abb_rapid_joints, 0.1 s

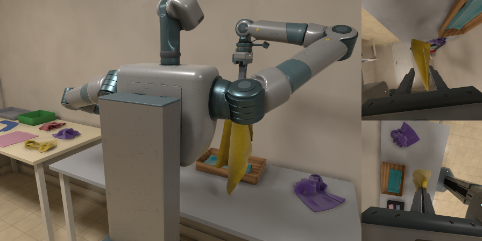R joints 116 35 -84 119 -61 97 -3, 448 -126 1337, 0 0 -100, -100 0 0, 4. L joints 49 72 -78 112 -20 46 -108, 448 196 1083, 0 -98 -21, 100 0 0, 49. Torso joints 860. Base. Camera -666 -417 1532, 85 45 -28, 47 -88 1
T_ROB_R: MoveAbsJ [116.2,35.0,-84.2,119.4,-60.8,96.8,-2.8], vmax, fine, tool0;
T_ROB_R: g_MoveTo 4.2;
T_ROB_L: MoveAbsJ [48.6,71.9,-78.4,111.9,-19.8,45.8,-107.6], vmax, fine, tool0;
T_ROB_L: g_MoveTo 48.8;
Set_torso [859.6];
Set_base [0.0,0.0,0.0];

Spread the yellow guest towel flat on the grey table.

T_ROB_R: MoveAbsJ [116.2,35.0,-84.2,119.4,-60.8,96.8,-2.6], vmax, fine, tool0;
T_ROB_R: g_MoveTo 0.0;
Set_base [-0.1,0.2,0.0];
